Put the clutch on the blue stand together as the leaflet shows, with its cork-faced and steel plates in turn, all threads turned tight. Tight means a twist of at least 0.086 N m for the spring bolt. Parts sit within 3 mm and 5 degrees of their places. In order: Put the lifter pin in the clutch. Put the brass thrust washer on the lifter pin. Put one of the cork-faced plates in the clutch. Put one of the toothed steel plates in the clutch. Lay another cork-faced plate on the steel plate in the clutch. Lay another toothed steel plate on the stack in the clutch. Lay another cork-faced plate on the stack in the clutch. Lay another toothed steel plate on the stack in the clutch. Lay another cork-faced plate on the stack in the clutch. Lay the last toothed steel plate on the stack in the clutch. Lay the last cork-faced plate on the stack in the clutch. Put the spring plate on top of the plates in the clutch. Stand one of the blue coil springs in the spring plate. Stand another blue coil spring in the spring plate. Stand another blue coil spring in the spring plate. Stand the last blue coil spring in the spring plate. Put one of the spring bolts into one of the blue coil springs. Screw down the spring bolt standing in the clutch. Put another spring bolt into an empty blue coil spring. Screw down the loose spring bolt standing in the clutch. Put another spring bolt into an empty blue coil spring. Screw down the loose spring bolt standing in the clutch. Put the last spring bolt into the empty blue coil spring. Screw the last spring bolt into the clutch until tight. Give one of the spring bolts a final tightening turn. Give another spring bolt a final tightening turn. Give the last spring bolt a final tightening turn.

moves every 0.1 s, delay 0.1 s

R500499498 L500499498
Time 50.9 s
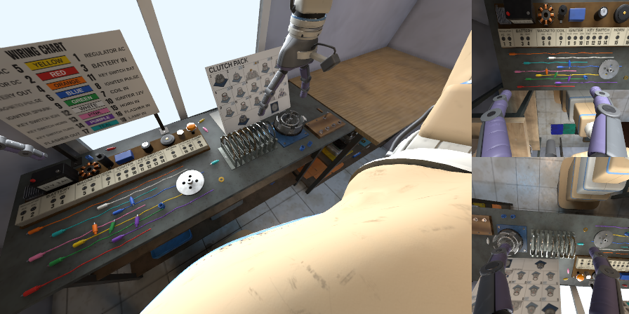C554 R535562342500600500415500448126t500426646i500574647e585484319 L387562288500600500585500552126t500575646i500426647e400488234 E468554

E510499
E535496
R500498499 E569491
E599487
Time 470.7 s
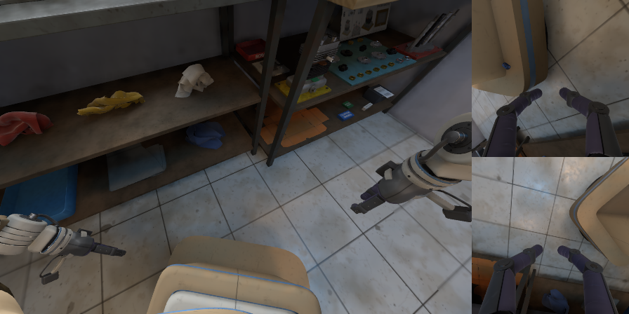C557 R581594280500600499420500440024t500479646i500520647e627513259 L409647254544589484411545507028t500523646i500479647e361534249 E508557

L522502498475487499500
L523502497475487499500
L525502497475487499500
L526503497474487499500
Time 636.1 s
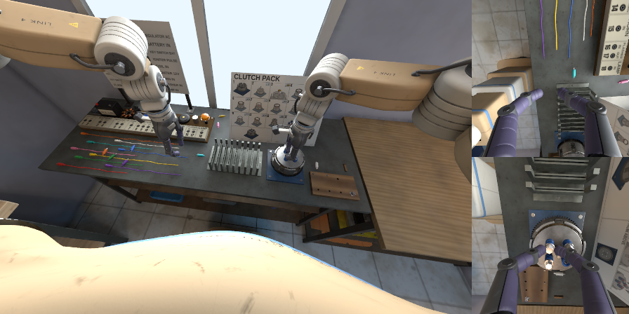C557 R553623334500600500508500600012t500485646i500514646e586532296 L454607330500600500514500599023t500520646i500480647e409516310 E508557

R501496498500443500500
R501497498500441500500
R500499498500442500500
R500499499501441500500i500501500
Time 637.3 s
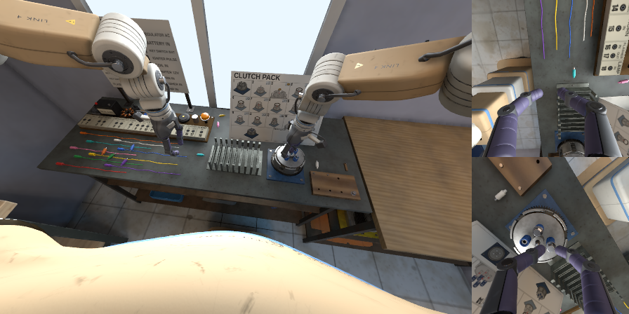C557 R553622334500600500439500421015t500484646i500515646e582522296 L454607330500600500514500599023t500520646i500480647e409516310 E508557

R500499498501440500500t500499500e500503500
R501499498501442500500e499501500
R501499498500442500500e497502501
R501498499500442500500e496503501
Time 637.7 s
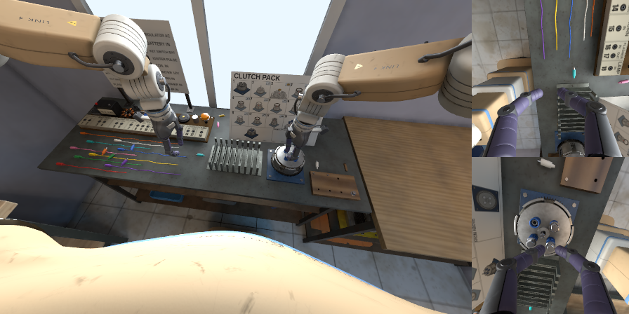C557 R553621334500600500522500402015t500483646i500515646e583522296 L454606330500600500514500599023t500520646i500480647e409515310 E508557

R501499499500440500500e499501500
R501499498501440500500e499502500
R500498498501442500500e499499500
R500499498500442500500e497502501
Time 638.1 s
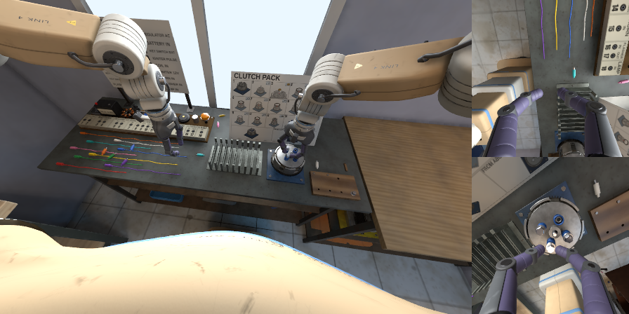C557 R553621334500600500589500455016t500483646i500515646e583522296 L454606330500600500514500599023t500520646i500480647e409515310 E508557

R501499499500441500500e498503501
R501499499500446500500
R501499498500466500500
hold
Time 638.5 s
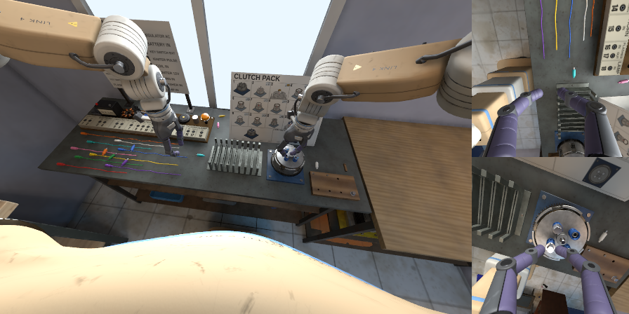C557 R553622334500600500597500526016t500483646i500515646e582522296 L454607330500600500514500599023t500520646i500480647e409516310 E508557

hold
hold
R501500498500499500500
R501502498500497500500t500504500i500495500
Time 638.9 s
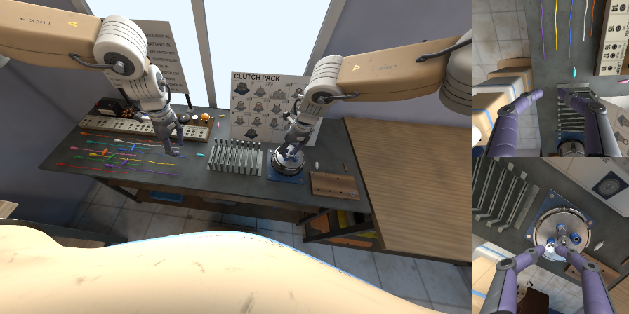C557 R553622334500600500593500538016t500483646i500515646e582521296 L454607330500600500514500599023t500520646i500480647e409516310 E508557

R501502498
Rt500504500
Rt500504500i500501500
Rt500505498i500491496
Rt500517492i500474486
Rt500526484i500460473
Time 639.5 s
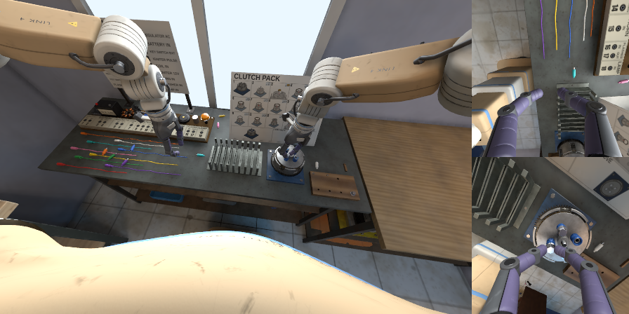C557 R553623334500600500592500540006t500488645i500511646e582522296 L454607330500600500514500599023t500520646i500480647e409516310 E508557

Rt500528483i500459471
R501498498501504500500i500459471
R501498498501524500500
R501498498500546501500
R501498499500556501500t500528483
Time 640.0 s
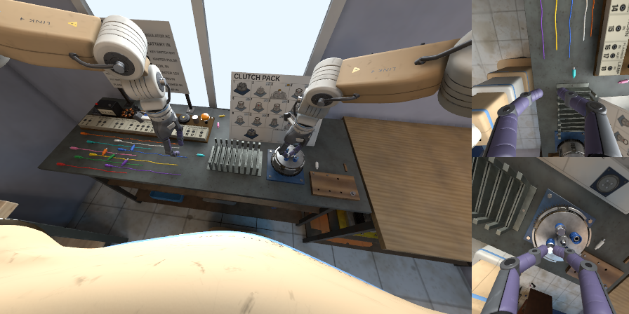C557 R553623334500600501599499517005t500489645i500511646e583524296 L454607330500600500514500599023t500520646i500480647e409516310 E508557

R501498499500560501500
R500498498500559500500
R501499499500559500500
R501499499500560501500
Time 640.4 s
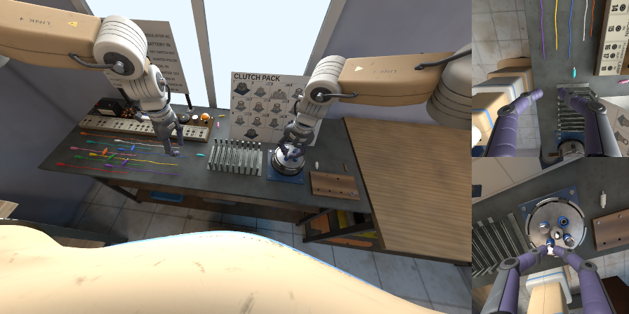C557 R553623334501600500576500435005t500489645i500511646e585529296 L454607330500600500514500599023t500520646i500480647e409516310 E508557

R501498498500559501500e502508499
R501498498500560500500e498502500
R501498498500559500500e498500501
R501498498500559500500e498501500
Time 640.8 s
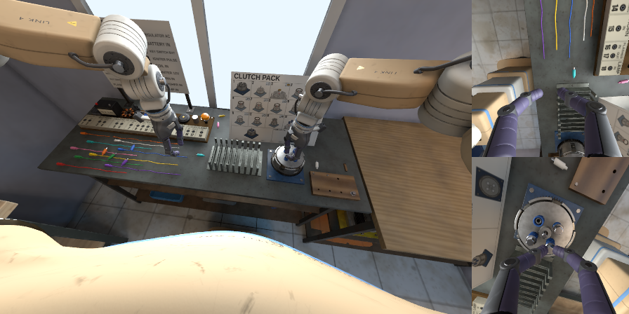C557 R553622334500600500499500400005t500489645i500511646e586531296 L454606330500600500514500599023t500520646i500480647e409515310 E508557

R501499498500560500500e497500500
R501498498500559500500
R501498498500560500500e499503501
R501498498500560500500e498500501
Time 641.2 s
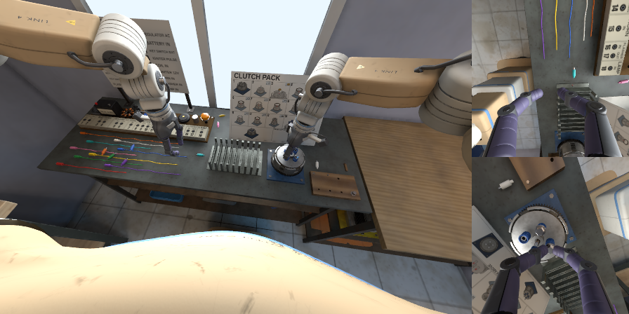C557 R553622334500600500422499437005t500489645i500511646e586531296 L454606330500600500514500599023t500520646i500480647e409515310 E508557

R501498498500559500500e498499502
R501498498500560500500e498499501
R501499498500560500500e497498501
R501498498500560499500
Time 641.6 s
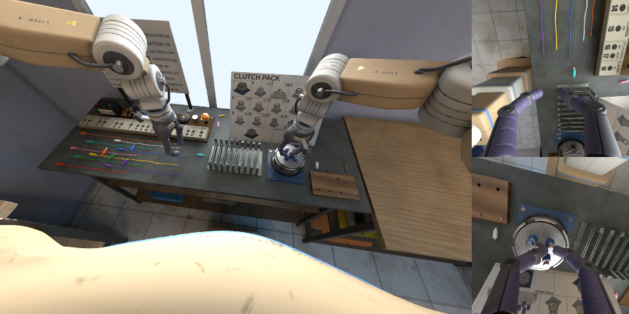C557 R553623334499600500402499520005t500489645i500511646e586531296 L454607330500600500514500599023t500520646i500480647e409515310 E508557

R501498498500559499500e496502501
R501498498500559500500e498500501
R501498498500559500500e497498501
R501498498500560500500
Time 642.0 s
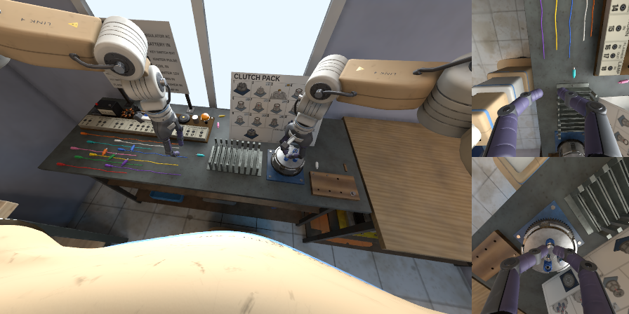C557 R553623334500600500453500588005t500489645i500511646e586531296 L454606330500600500514500599023t500520646i500480647e409515310 E508557

R501498498500554500500t500521488i500467480e498506502
R501498498499534501500t500508497i500488495
Rt500499500i500501500
R501498498500502500500t500497500i500503500
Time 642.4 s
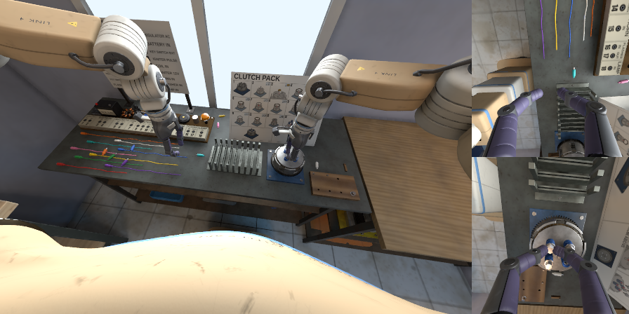C557 R553623334499600500514500599006t500488645i500511646e587533296 L454607330500600500514500599023t500520646i500480647e409516310 E508557

hold
hold
R500498499500496500500
R500497499500476500500
